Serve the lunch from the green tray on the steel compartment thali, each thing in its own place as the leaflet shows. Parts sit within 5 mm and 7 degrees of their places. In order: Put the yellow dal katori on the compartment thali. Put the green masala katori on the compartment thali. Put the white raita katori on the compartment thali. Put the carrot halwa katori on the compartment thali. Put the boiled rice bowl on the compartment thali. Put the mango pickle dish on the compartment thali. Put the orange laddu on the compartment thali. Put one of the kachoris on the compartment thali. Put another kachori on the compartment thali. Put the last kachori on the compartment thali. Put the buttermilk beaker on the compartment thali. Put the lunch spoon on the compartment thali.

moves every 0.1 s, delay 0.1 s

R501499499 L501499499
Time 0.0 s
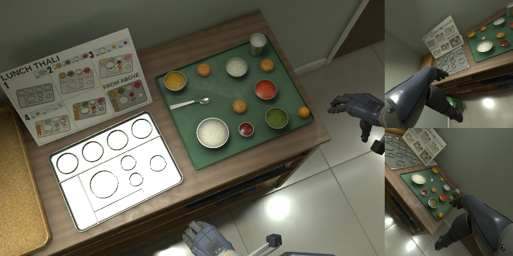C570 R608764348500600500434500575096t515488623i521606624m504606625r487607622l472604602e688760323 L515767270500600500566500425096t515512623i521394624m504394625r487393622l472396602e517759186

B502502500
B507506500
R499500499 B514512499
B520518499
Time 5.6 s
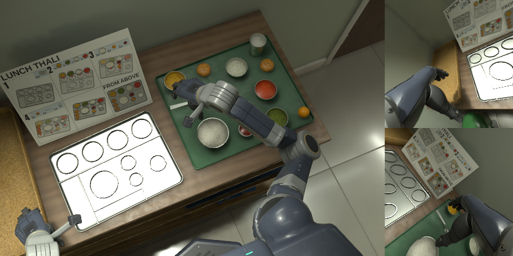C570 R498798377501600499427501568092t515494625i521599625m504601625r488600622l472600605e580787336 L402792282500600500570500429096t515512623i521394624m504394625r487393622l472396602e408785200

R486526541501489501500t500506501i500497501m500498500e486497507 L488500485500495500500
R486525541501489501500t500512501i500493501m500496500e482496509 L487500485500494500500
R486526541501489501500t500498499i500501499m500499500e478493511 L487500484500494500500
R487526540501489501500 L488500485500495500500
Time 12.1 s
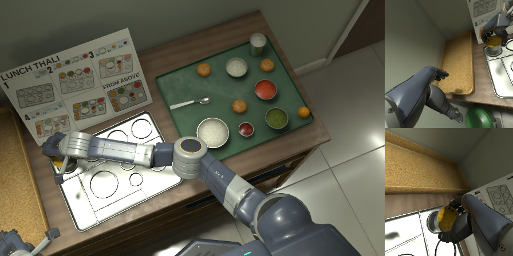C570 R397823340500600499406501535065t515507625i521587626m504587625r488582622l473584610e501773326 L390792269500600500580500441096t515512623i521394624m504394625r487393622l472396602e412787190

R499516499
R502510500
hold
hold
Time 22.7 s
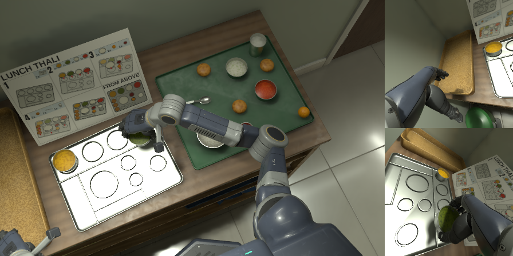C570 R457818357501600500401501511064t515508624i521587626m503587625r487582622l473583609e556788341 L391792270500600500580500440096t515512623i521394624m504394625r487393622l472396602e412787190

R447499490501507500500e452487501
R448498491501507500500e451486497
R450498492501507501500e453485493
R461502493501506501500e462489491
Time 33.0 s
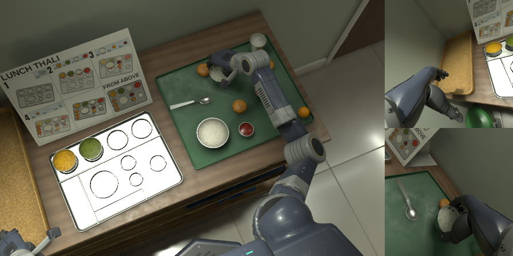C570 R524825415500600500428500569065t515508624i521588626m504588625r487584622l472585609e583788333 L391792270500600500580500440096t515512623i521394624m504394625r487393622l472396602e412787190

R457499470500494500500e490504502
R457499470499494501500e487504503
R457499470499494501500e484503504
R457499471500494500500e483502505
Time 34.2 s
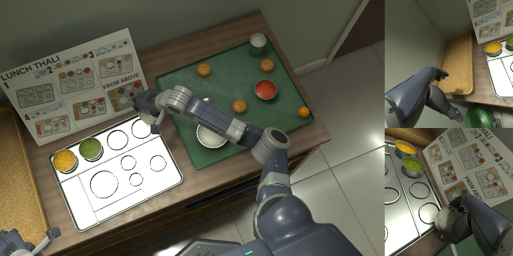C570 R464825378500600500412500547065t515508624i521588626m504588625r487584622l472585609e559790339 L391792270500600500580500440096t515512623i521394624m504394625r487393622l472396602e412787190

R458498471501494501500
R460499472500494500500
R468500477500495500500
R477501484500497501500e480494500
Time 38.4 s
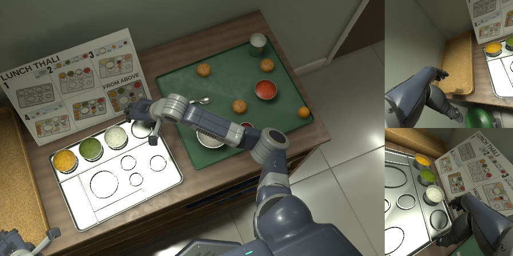C570 R465822370499600501407499538088t515495624i521598626m504598625r487599621l472599605e559791339 L391792270500600500580500440096t515512623i521394624m504394625r487393622l472396602e412787190

R550499517e534504489
R550499517500501500500e531503487
R550499517500502500500e529503487
R550499517500502499500e526502487
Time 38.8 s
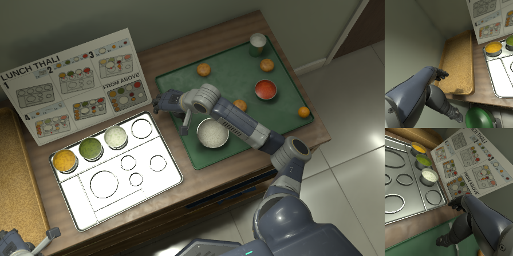C570 R487821377499600500408499540088t515495624i521598626m504598625r487599621l472599605e575793333 L391792270500600500580500440096t515512623i521394624m504394625r487393622l472396602e412787190

R549499517e523501487
R549499517500501500500e522499487
R550500517500502500500
R550499517
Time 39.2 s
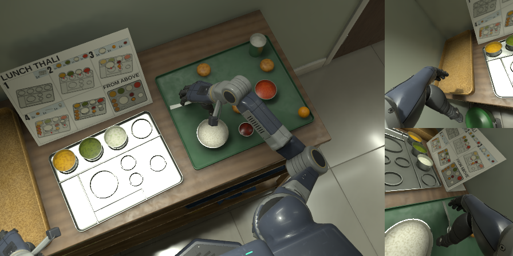C570 R509821385499600500409499542088t515495624i521598626m504598625r487599621l472599605e586794326 L391792270500600500580500440096t515512623i521394624m504394625r487393622l472396602e412787190

R549499517500502499500
R549499517
R550498517500501500500e515492495
R550499516500502500500e515490496
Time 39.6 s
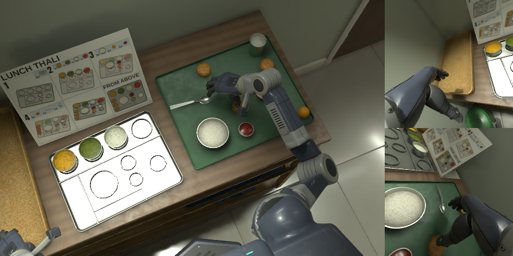C570 R531821392500600500410500544088t515495624i521598626m504598625r487599621l472599605e593793321 L391792270500600500580500440096t515512623i521394624m504394625r487393622l472396602e412787190

R549499517
R549499517500502500500
R548499516
R544499515500501499500
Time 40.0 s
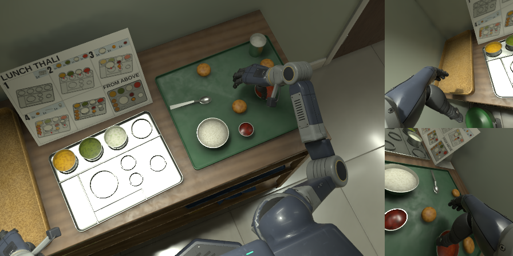C570 R554821400499600500412499547088t515495624i521598626m504598625r487599621l472599605e599790319 L391792270500600500580500440096t515512623i521394624m504394625r487393622l472396602e412787190

R535503511500501499500
R520509506500501500500
R509510502e501499500
R502505500
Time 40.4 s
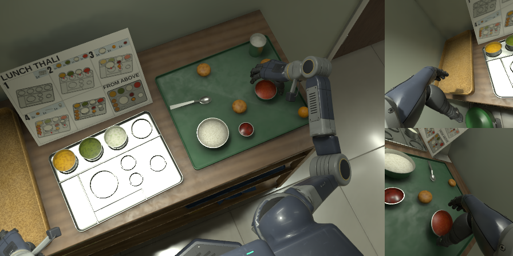C570 R566824404499600500412499548088t515495624i521598626m504598625r487599621l472599605e600787320 L391792270500600500580500440096t515512623i521394624m504394625r487393622l472396602e412787190

hold
hold
hold
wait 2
R499499498
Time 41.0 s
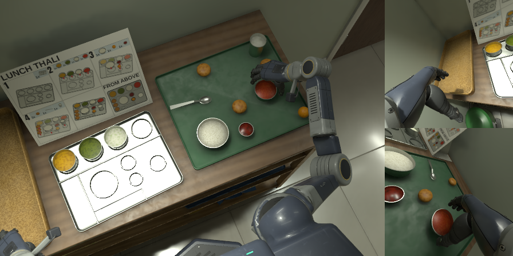C570 R567824404500600500412500548088t515495624i521598626m504598625r487599621l472599605e601787320 L391792270500600500580500440096t515512623i521394624m504394625r487393622l472396602e412787190

hold
hold
hold
R500505499
R500510499
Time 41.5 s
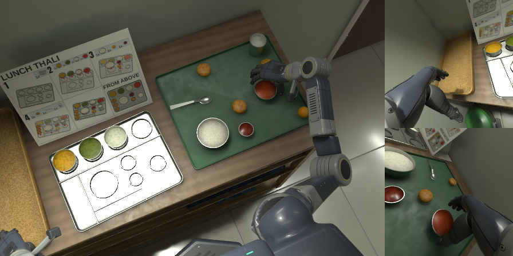C570 R566824404500600500412500548088t515495624i521598626m504598625r487599621l472599605e601787320 L391792270500600500580500440096t515512623i521394624m504394625r487393622l472396602e412787190

R500513499
R501514499
R501513499
R500510499
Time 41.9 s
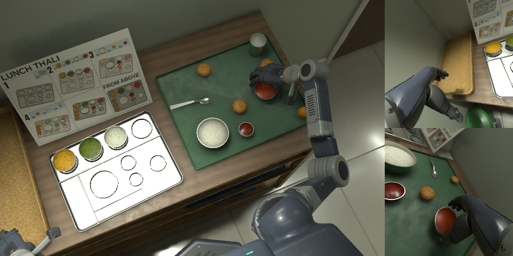C570 R566830404500600500412500548088t515495624i521598626m504598625r487599621l472599605e599789319 L391792270500600500580500440096t515512623i521394624m504394625r487393622l472396602e412787190

R500506499
hold
hold
Rt500505500i500497500m500496500r500495500l500497501
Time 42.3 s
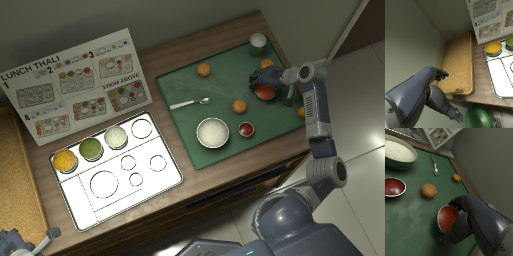C570 R566833404500600500412500548088t515495624i521598626m504598625r487599621l472599605e598790319 L391792270500600500580500440096t515512623i521394624m504394625r487393622l472396602e412787190

Rt500513500i500489500m500488500r500488500l501490504
Rt500513500i500489500m500488500r500488500
Rt500512500i500490500m500488500r500488500l500491502
Rt500501500i500501500m500500499r500496500
Rt500506500i499500500m500499500
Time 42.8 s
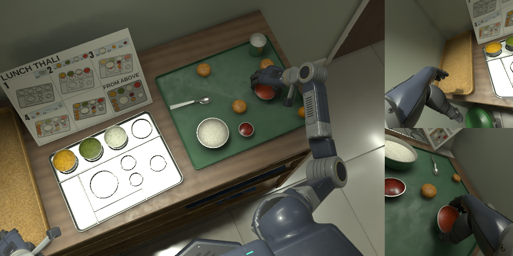C570 R566833404500600500412500548066t515506624i521588626m504588626r488586621l473589609e598790319 L391792270500600500580500440096t515512623i521394624m504394625r487393622l472396602e412787190

Rt500512500i500497500m500498500
Rt501515500i500494500m500495500
Ri500493500
R500497499t501514499i500492500m500493499r500498500l500499500
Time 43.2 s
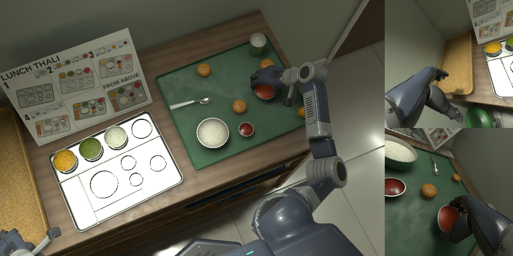C570 R567833404500600500412500548065t515509625i521589626m504589626r488584621l472586609e598790319 L391792270500600500580500440096t515512623i521394624m504394625r487393622l472396602e412787190

R500494499
R499485499
R496477497t500514499
R484474493e504494502
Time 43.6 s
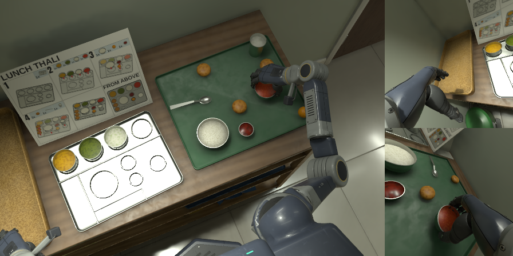C570 R566829404500600500412500548065t515508624i521588625m504588625r487583621l472585609e599789319 L391792270500600500580500440096t515512623i521394624m504394625r487393622l472396602e412787190

R470476489500499500500e502497502
R458486485500498500500e496503502
R451497483500498500500e491508502
R448501483500498500500
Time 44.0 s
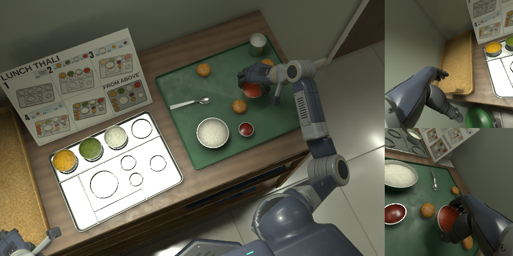C570 R551821400500600500411500546065t515508624i521588625m504588625r487583621l472585609e599789320 L391792270500600500580500440096t515512623i521394624m504394625r487393622l472396602e412787190

R448501482500498500500
R449501482500498501500
R449501482500498501500e485505508
R449501482500498500500e484502511
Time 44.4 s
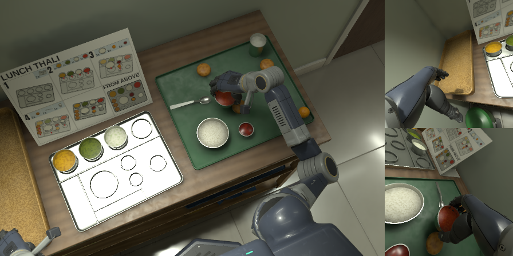C570 R528823393500600500410500544065t515508624i521588625m504588625r487583621l472585609e593793321 L391792270500600500580500440096t515512623i521394624m504394625r487393622l472396602e412787190

R449501482500498500500e482501512
R448501482500498501500e479501513
R448500482501498501500e477500514
R449501482501498500500
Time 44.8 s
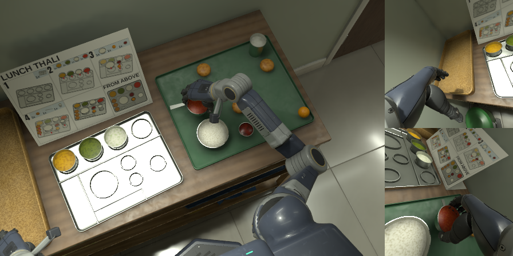C570 R507823386500600500409500541065t515508624i521588625m504588625r487583621l472585609e585794327 L391792270500600500580500440096t515512623i521394624m504394625r487393622l472396602e412787190

R449501483500498500500
R449500483500498501500
R449500483501498501500e469495515
R450501482501498500500t499514499i499492500e467493515
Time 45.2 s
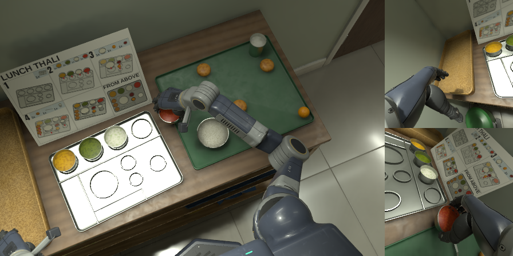C570 R481824378500600500407500538065t515508624i521588625m504588625r487583621l472585609e573793333 L391792270500600500580500440096t515512623i521394624m504394625r487393622l472396602e412787190

R452501483500498500500e465493512
R460501486e469494508
R471502489500499501500e477496504
R483506493e487500501
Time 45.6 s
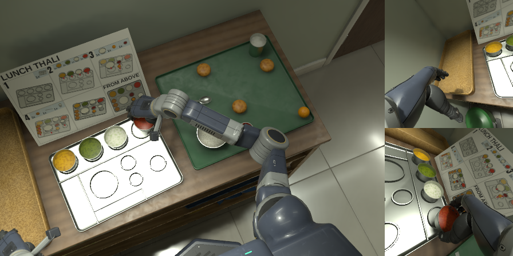C570 R461826372501600500406501535065t514508624i521588625m504588625r487583621l472585609e559790339 L391792270500600500580500440096t515512623i521394624m504394625r487393622l472396602e412787190

R493510497
R499508499
hold
hold
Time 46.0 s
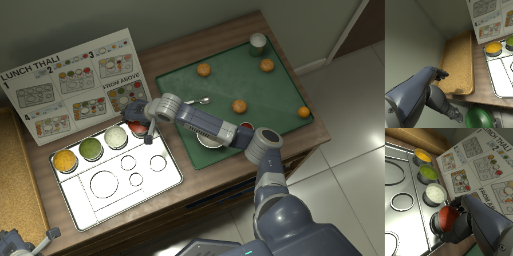C570 R458829371500600500406500535065t514508624i521588625m504588625r487583621l472585609e555791339 L391792270500600500580500440096t515512623i521394624m504394625r487393622l472396602e412787190

hold
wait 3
R502499500
hold
hold
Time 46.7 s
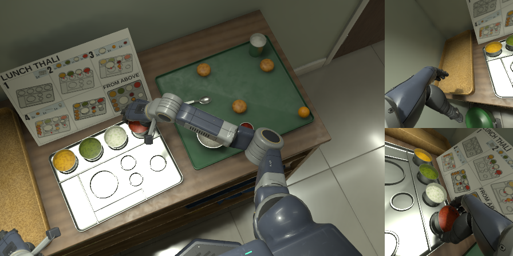C570 R458829371500600500406500535065t514508624i521588625m504588625r487583621l472585609e555791339 L391792270500600500580500440096t515512623i521394624m504394625r487393622l472396602e412787190

hold
R501503498
R502507498
R502509499
R501508499t500511500i500494500m501495500
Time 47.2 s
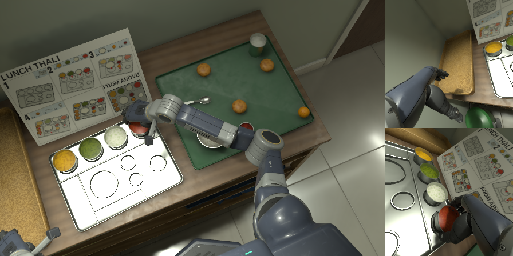C570 R458830371500600500406500535065t514508624i521588625m504588625r487583621l472585609e556792338 L391792270500600500580500440096t515512623i521394624m504394625r487393622l472396602e412787190

Rt500504500i500498500m500498500
R501500499t500499500i500501500m500501500r500501500l500501500
Rt500498500i500502500m500502500r500503500l500503500
Rt500497500i500504500m500504500r500504500l501502500
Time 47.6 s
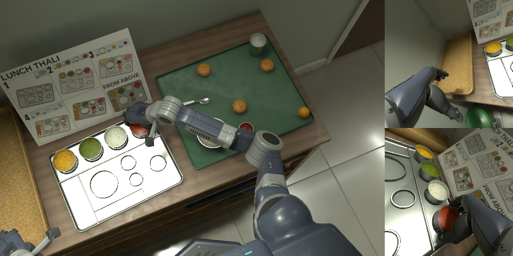C570 R458833371500600500406500535067t514507624i521589625m504589625r487584621l472586609e556793337 L391792270500600500580500440096t515512623i521394624m504394625r487393622l472396602e412787190

Rt500496500i500504500m500504500r500505500l500504500
Rt500491500i500507500m500507500r500512500l500508498
Ri500505500m500505500l500507498
Rm500503500r500507500l500507497
Rl500504498
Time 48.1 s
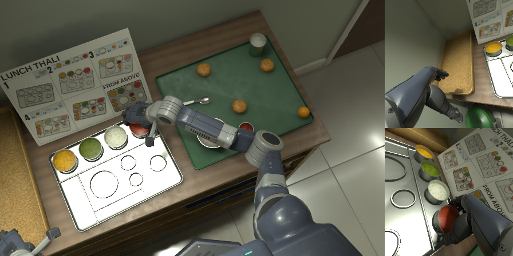C570 R458833371500600500406500535083t514498624i521596626m504596625r487595622l472594607e556793337 L391792270500600500580500440096t515512623i521394624m504394625r487393622l472396602e412787190

R501498500
R501489499t501500500
R504479499t501496500i500504500m500504500r500505500l500505498
R513475498500498501500t501491499i500509499m500509500r500510500l499509495
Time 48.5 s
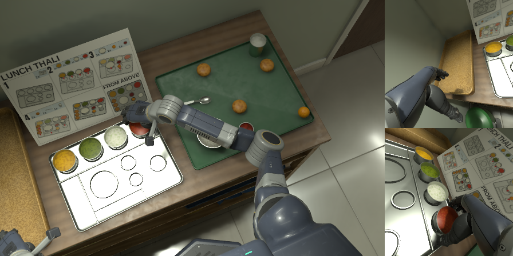C570 R458830371500600500406500535085t515497624i521597625m504597625r487597622l473596607e556792338 L391792270500600500580500440096t515512623i521394624m504394625r487393622l472396602e412787190

R524475497500496501500i500507499l500507496
R537483495499493502500t500495499i500504499l499506497e531502495
R547492493498490504500e539508486
R552497492497490504500
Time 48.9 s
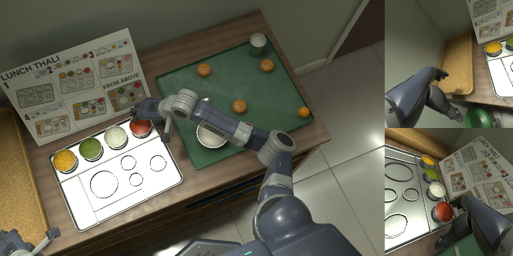C570 R471821369497600499404497527096t515488623i521606624m504606625r487607622l473602604e565792337 L391792270500600500580500440096t515512623i521394624m504394625r487393622l472396602e412787190

R552497493497490504500
R552498493497489504500
R552498492497489503500
R552498492497490503500e527504478
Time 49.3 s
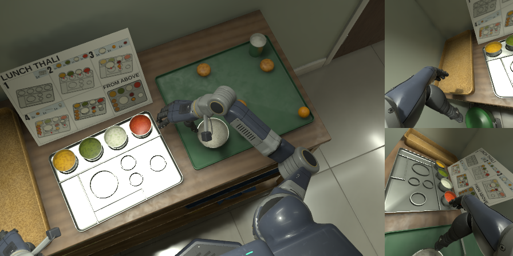C570 R493820365491599495401491512096t515488623i521605624m504606625r487607622l472604602e581797326 L391792270500600500580500440096t515512623i521394624m504394625r487393622l472396602e412787190

R552498492498490503500
R548498493498490503500
R541499494497491503500
R528506496498494502500
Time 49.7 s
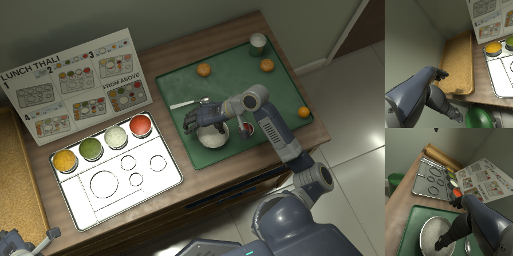C570 R514819362486599491401486498096t515488623i521605624m504606625r487607622l472604602e591799316 L391792270500600500580500440096t515512623i521394624m504394625r487393622l472396602e412787190

R515512498
R506509499
R502503499
hold
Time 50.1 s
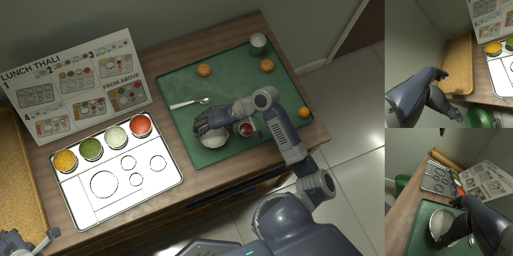C570 R520822361485598489401485494096t515488623i521605624m504606625r487607622l472604602e593801311 L391792270500600500580500440096t515512623i521394624m504394625r487393622l472396602e412787190

R500500499
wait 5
Rt500499500i500502499m500501500
R500500499t500494498i500509496m500505498r500502499
Rt500485492i500513493m500513492r500508495l500504497
Rt501480487i500521487m500516489r500513492l500509494
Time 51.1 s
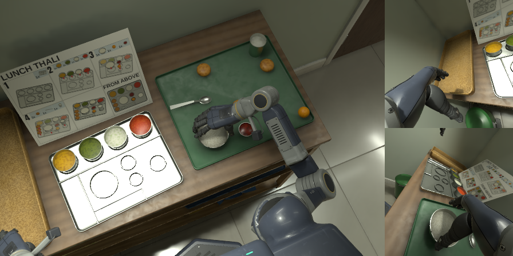C570 R520823361486598489401485494096t515486623i521606624m504607625r487607622l472604602e593801311 L391792270500600500580500440096t515512623i521394624m504394625r487393622l472396602e412787190

Rt499482487i500519485m500516488r500520485l498517486
Rt499489490i500513489m500512491l497518483
Rt499495494i500507493m500508493r500510492
Rt500499497r500504496l499506493
